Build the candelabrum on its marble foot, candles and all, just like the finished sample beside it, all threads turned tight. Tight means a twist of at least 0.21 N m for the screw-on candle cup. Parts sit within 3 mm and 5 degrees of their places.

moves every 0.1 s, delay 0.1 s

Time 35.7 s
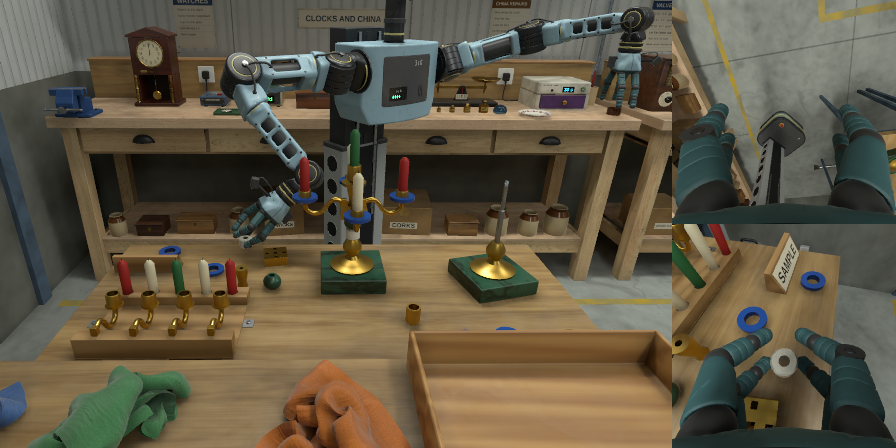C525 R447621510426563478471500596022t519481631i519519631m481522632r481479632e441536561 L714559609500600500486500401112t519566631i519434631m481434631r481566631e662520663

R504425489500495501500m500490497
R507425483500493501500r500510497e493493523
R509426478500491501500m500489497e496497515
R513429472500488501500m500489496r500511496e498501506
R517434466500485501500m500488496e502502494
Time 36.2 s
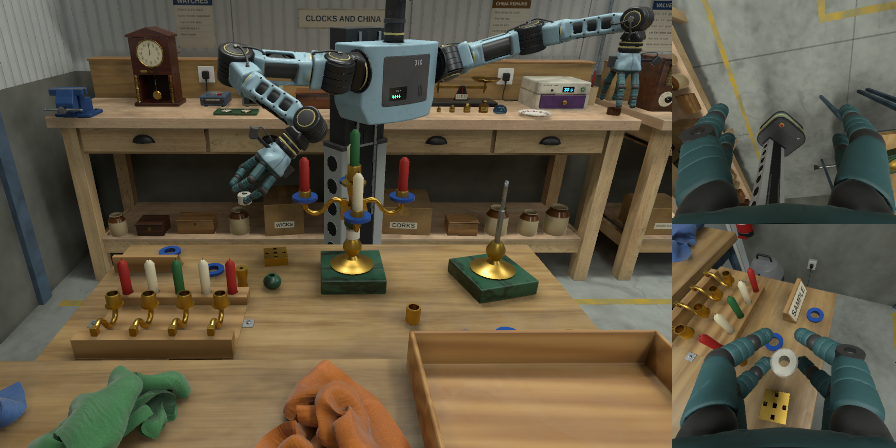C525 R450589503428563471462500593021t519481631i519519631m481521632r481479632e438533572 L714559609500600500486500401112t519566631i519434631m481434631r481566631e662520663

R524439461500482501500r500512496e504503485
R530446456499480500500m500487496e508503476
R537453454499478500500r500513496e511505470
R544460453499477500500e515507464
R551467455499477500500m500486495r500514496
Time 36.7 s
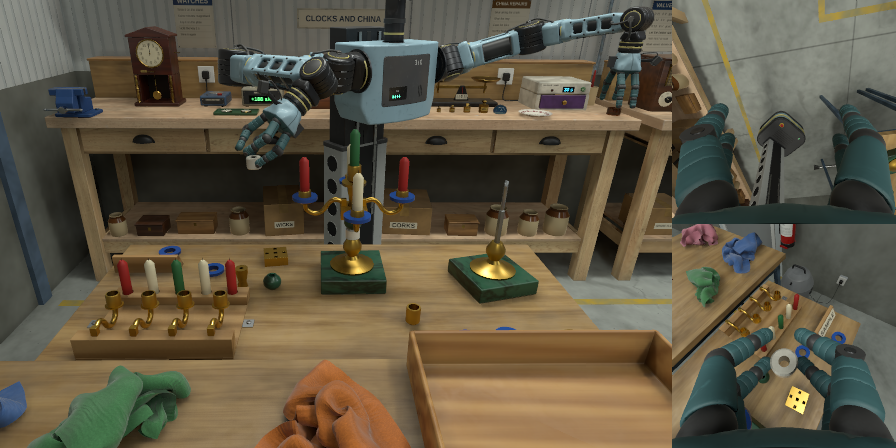C525 R463564485439564452438500579021t519481631i519519631m481521632r481479632e441535561 L714559609500600500486500401112t519566631i519434631m481434631r481566631e662520663

R557473458499477500500
R563477464499478500500m500485495r500515495
R568481471499479500500m500485495
R572484477499481500500
R574488483499483500500m500484494r500516494
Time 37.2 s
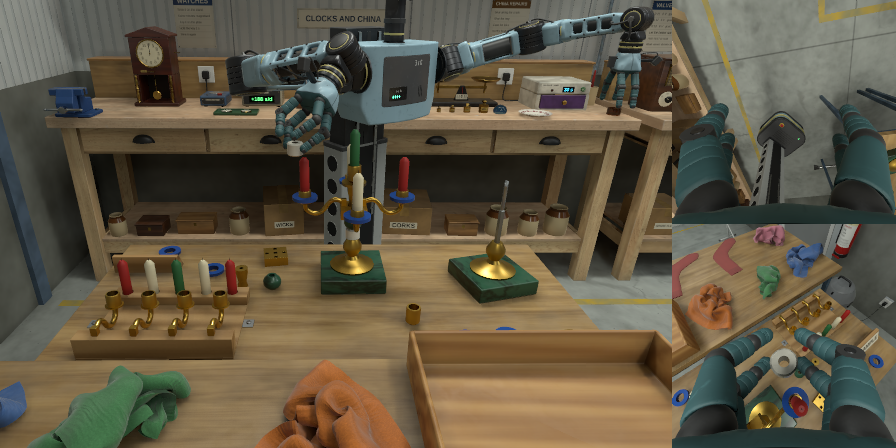C525 R490554468458564435416500555021t519481631i519519631m481521632r481479632e453538543 L714559609500600500486500401112t519566631i519434631m481434631r481566631e662520663

R576492489499485500500
R577496493499487500500m500483494r500517494e545505465
R577499498500488500500e548504468
R577502501500490500500r500518494e552502471
R576506504499491500500m500482494
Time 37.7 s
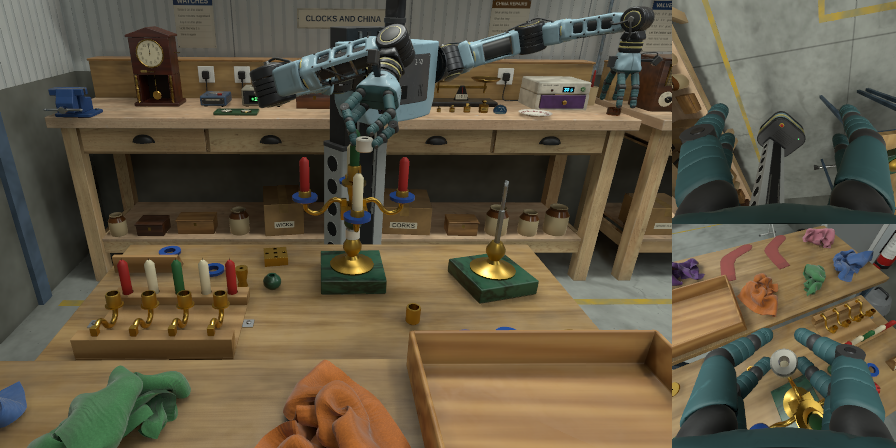C525 R520551463470563429407500538021t519481631i519519631m481521631r481479631e469540531 L714559609500600500486500401112t519566631i519434631m481434631r481566631e662519664

R576509506499493499500m500482493
R575513508500494499500m500481493r500519493e555493485 Le500500497
R574515509500494499500e556486489
R573517511r500520493e556484494
R572520512499496500500m500480493e560486498
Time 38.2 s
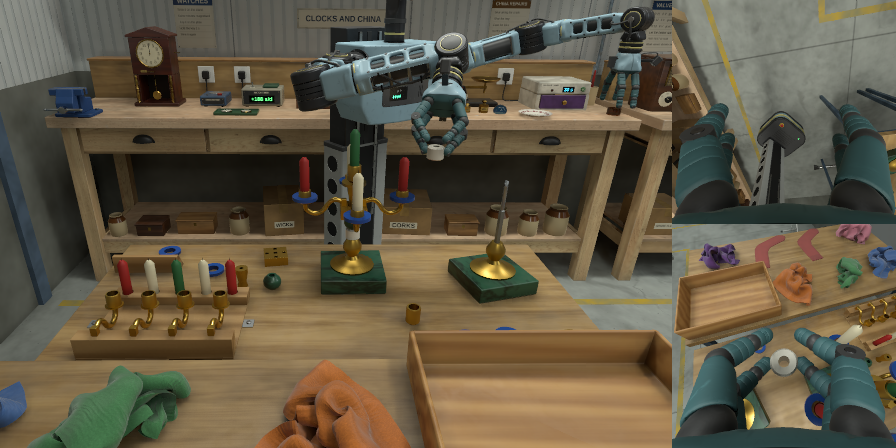C525 R554556465478564426404500528021t519481631i519519631m481521631r481479631e493538522 L715559609500600500486500401112t519566631i519434631m481434631r481566631e662519664

R569522513r500521493e560492503
R565522513500498499500m500480492
R555521512500498499500m500479492
R542517510r500522492
R525511506
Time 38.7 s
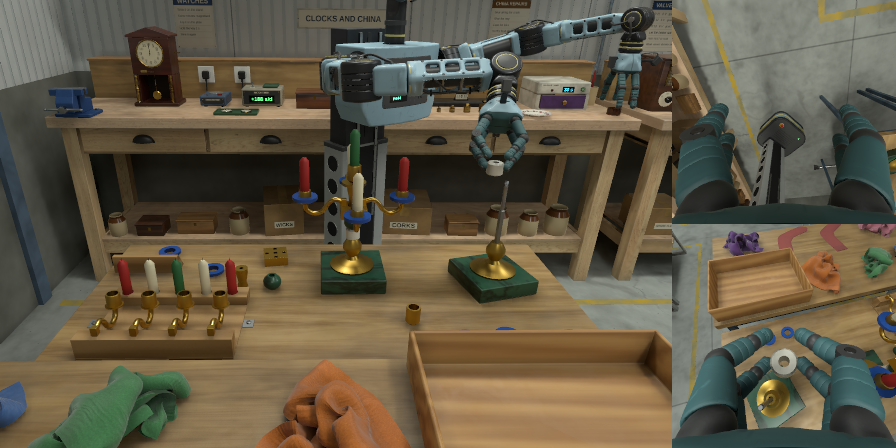C525 R585565471480563425403499525021t519481631i519519631m481521631r481479632e519536524 L715559609500600500486500401112t519566631i519434631m481434631r481566631e662520663

R511506503m500478492
Rm500478491r500523491
Rm500477491
hold
Rr500524491
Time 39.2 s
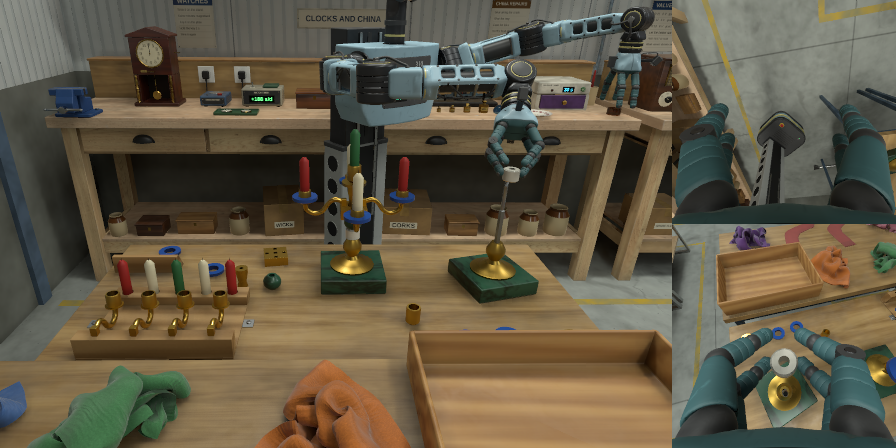C525 R592568472481563425403500524021t519481631i519519631m481521631r481479632e526537525 L715559609500600500486500401112t519566631i519434631m481434631r481566631e662520663

Rm500476490
Rr500524490
R497499500r500525490
Rm500475490
hold
Rr500525489
Rm500474489r500526489
hold
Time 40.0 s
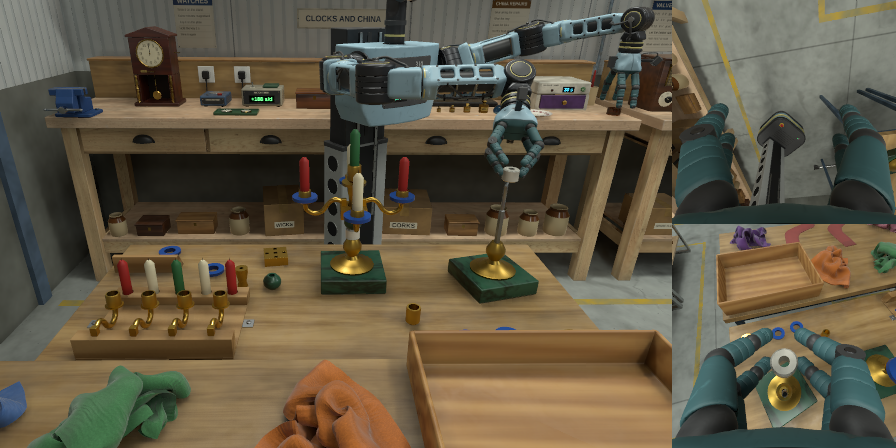C525 R591568472481563425403500524021t519481631i519519631m481521631r481480632e525537525 L715559610500600500486500401112t519566631i519434631m481434631r481566631e662520663

R498500502m500473489e501496500 Le501495499
R500501509r500527488
R502502516500500499500e503493501
R503503522m500472488e504493502
R503502522
R502504516r500528487
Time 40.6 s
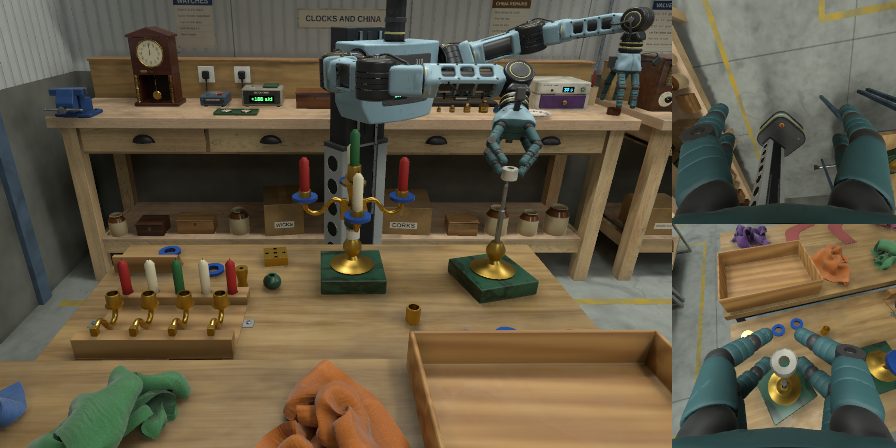C525 R592569478482563424403500524021t519481631i519519631m481521631r481480632e526534526 L715559610500600500486500401112t519566631i519434631m481434631r481566631e662520664

R500505508
R499506503m500471487
R498508501
R499515500r500529487
R499525500m500470487r500529486
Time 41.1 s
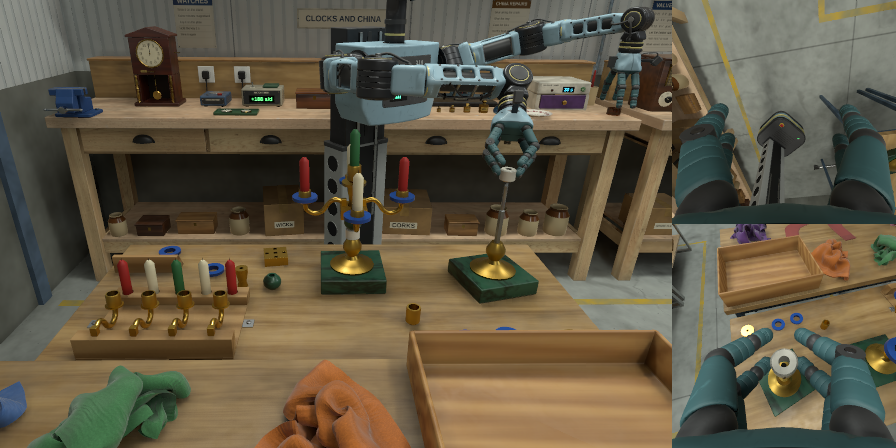C525 R593572481482563425403500524021t519481631i519519631m481521631r481480632e526535526 L715559609500600500486500401112t519566631i519434631m481434631r481566631e662520663

R499538500
R498548501m500470486r500530486
R498553500m500469486
R498554501
R498551501r500530485
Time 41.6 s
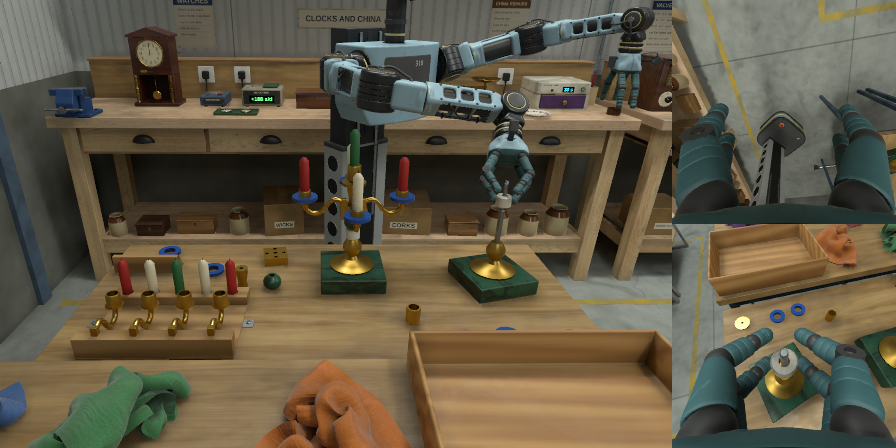C525 R593588481482563425403500524021t519481631i519519631m481521632r481480632e527542526 L715559609500600500486500401112t519566631i519434631m481434631r481566631e662520663

R499545501m500468485
R499533501r500531485
R498521501
R498510501
Rm500467484r500531484
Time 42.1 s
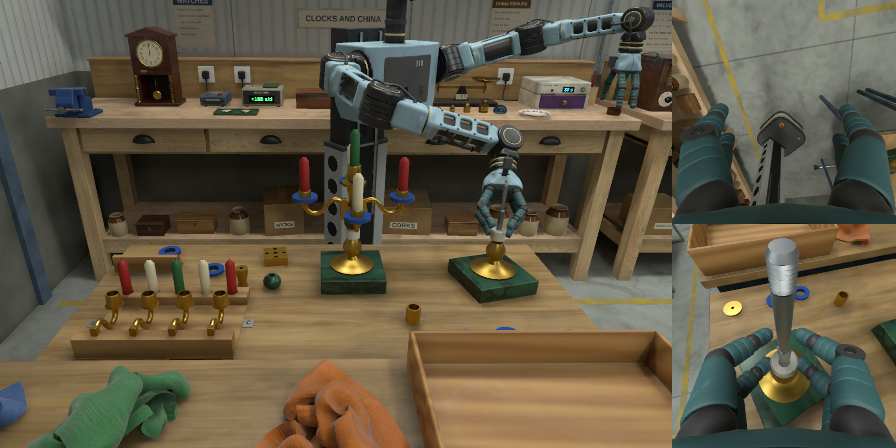C525 R593607481482563425403500524021t519481631i519519631m481521632r481480631e529551528 L715559610500600500486500401112t519566631i519434631m481434631r481566631e662520663

R499500500r500532484
hold
hold
Rt500494500i500506500m500472486r500526486
Rt500490500i500510500m500477488r500521488
Rm500478488r500520489
